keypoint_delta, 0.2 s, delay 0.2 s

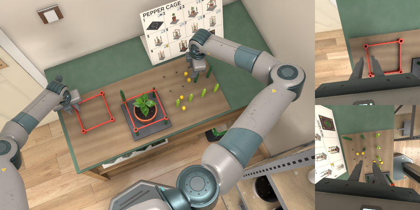R 161 1219 553, -1 100 -1, 13 -1 -99, 38. L -400 1357 410, 0 100 0, 92 0 40, 30. Base. Camera 1428, 0 95 30, 100 0 0

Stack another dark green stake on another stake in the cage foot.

R537550529500499501500500501 L500500500 B500500500
